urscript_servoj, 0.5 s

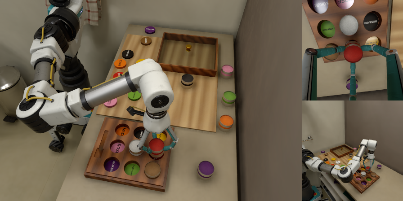R joints 116 74 -81 96 96 -108 -27, 583 -519 87, 1 1 -100, 63 78 1, 46, tips 0 -29 198, 27 16 199, -24 15 199. Torso joints 167. Base. Camera 650 -950 870, -12 62 -78, 98 19 -1
servoj([2.0245, 1.2863, -1.4222, 1.6842, 1.6692, -1.8894, -0.4733])
rq_move(187)
set_thumb([0.000, -0.029, 0.198])
set_index([0.027, 0.016, 0.199])
set_middle([-0.024, 0.015, 0.199])
set_torso([0.167])
set_base([0.000, 0.000, 0.0000])

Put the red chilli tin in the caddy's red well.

servoj([2.0523, 1.3142, -1.4926, 1.7067, 1.6791, -1.8277, -0.4802])
rq_move(209)
set_thumb([0.000, 0.002, 0.189])
set_index([-0.014, -0.010, 0.181])
set_middle([0.016, -0.008, 0.180])
set_torso([0.164])
set_base([0.000, 0.000, 0.0001])
